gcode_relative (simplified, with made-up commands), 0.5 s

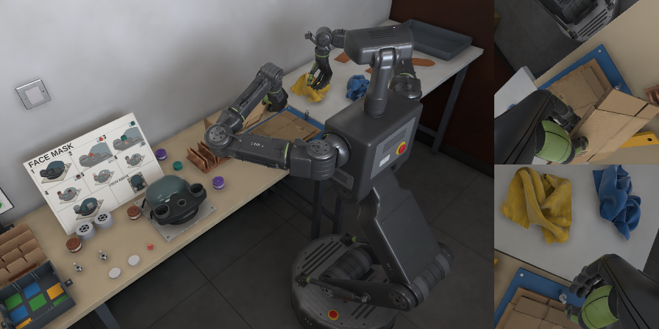R 500 -257 170, 11 61 -79, -14 -77 -62, 16, tips 15 31 125, 21 62 126, 4 62 125, -12 63 122, -28 65 109. L 452 57 240, 79 -15 -59, 60 35 72, 3, tips 15 -36 124, 21 -54 126, 4 -54 125, -12 -53 122, -28 -51 110. Base. Camera -506 902 1128, 58 -44 -69, -65 -76 -7

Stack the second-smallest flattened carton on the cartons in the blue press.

T1 G91 G1 X0.0 Y-0.4 Z-0.1 A0.0 B0.0 C0.0 S16.3
T2 G91 G1 X-11.7 Y-79.1 Z-59.1 A9.4 B-6.4 C-16.6 S0.0
